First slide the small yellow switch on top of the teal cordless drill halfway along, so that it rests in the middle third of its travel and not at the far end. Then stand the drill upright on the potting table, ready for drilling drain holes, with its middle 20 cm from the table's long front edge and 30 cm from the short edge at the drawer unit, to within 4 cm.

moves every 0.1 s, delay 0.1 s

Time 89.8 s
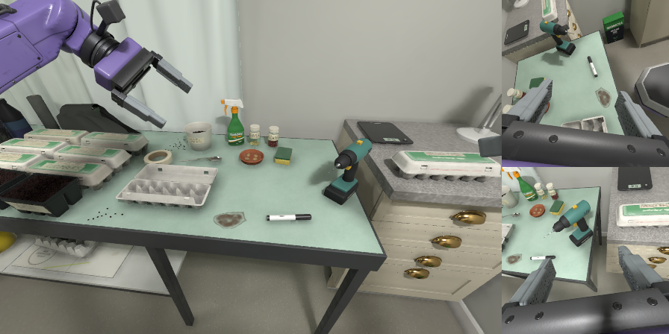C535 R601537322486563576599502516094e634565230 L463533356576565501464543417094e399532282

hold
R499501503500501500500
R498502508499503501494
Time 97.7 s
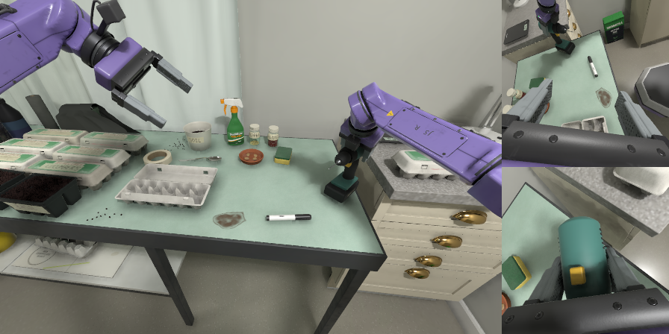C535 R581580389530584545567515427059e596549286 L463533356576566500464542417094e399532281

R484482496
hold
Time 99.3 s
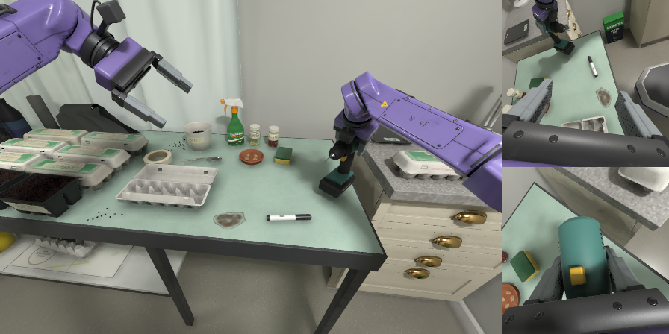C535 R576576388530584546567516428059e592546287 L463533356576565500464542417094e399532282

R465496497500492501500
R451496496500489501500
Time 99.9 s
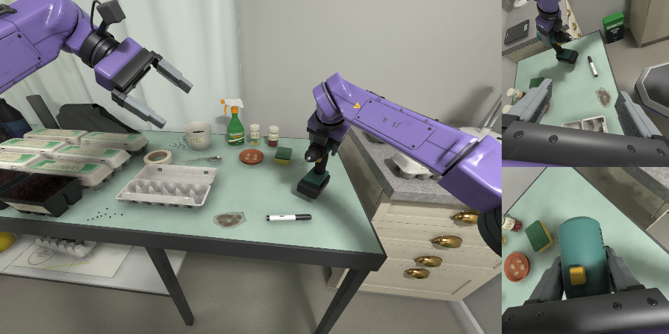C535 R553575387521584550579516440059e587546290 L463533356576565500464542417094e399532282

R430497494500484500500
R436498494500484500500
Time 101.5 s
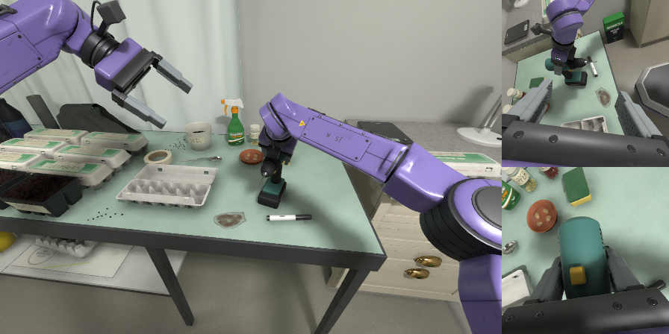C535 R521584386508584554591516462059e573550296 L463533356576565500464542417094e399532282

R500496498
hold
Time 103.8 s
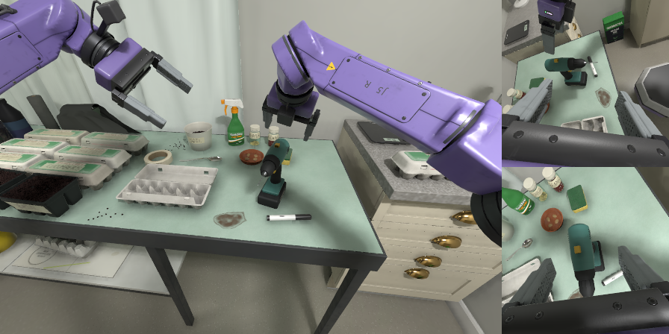C535 R524552372508583555591516463093e576534286 L463533356576565500464543417094e399532282

hold
R501497498
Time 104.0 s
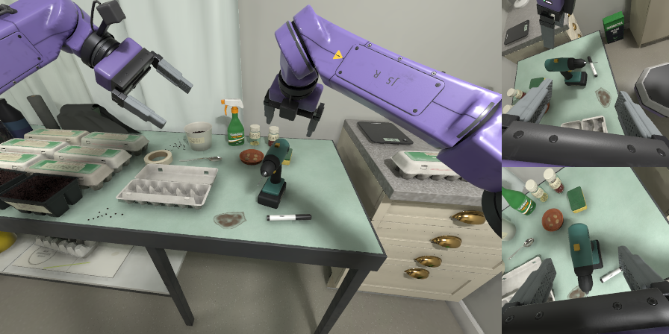C535 R525550371508583554591516463093e576533286 L463533356576565500464543417094e399532282

hold
hold
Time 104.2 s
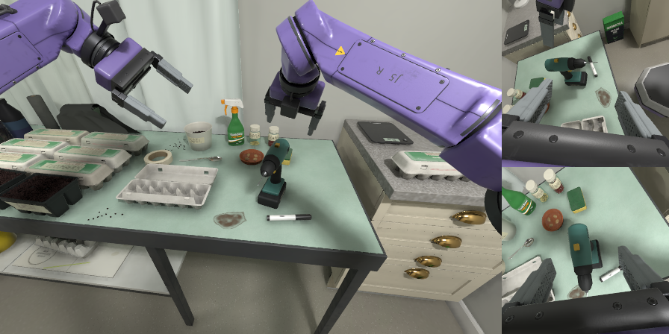C535 R525549370508584554591516462093e576533285 L463533356576565500464543417094e399532282

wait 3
R501500501
R501501501
R501501501
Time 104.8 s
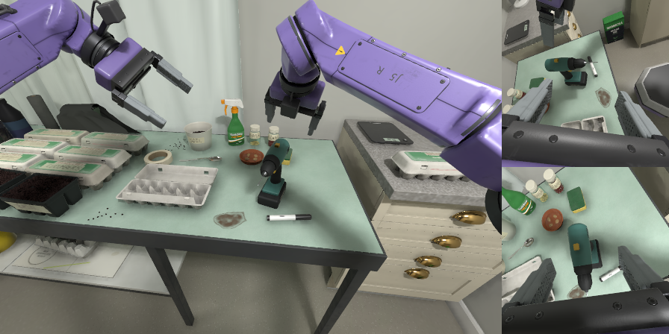C535 R525549370508584554591516462093e576533285 L463533356576565501464543417094e399532282

hold
hold
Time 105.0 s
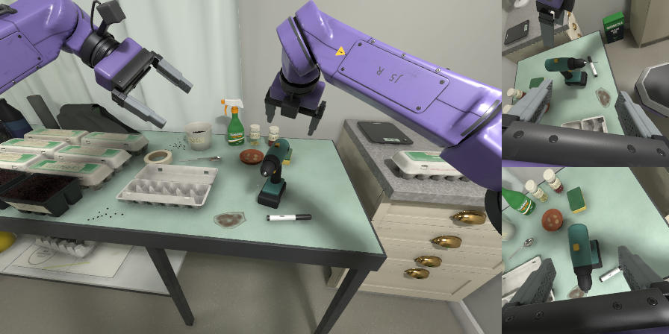C535 R525549370508584554591516462093e576533285 L463533356576565501464543417094e399532282

hold
hold
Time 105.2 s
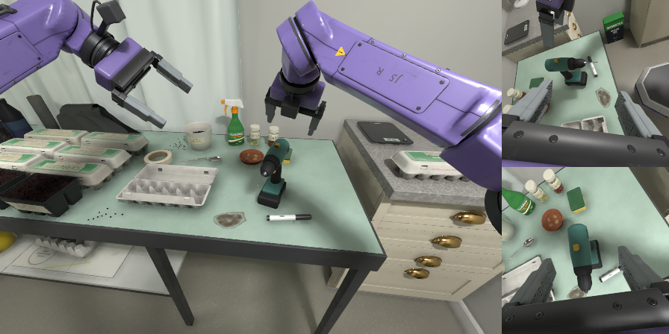C535 R525549371508584554591516462093e576533285 L463533356576565501464543417094e399532282

hold
hold
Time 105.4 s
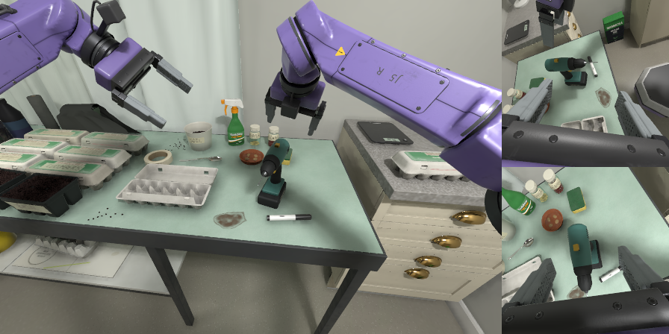C535 R525549371508584554591516462093e576533285 L463533356576565501464543417094e399532282

hold
hold
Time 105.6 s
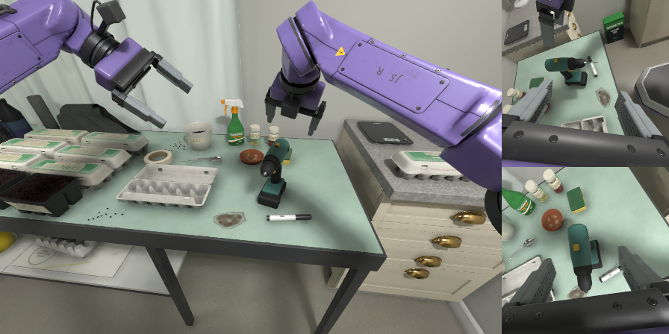C535 R525549371508584554591516462093e576533285 L463533356576565500464543417094e399532282

done
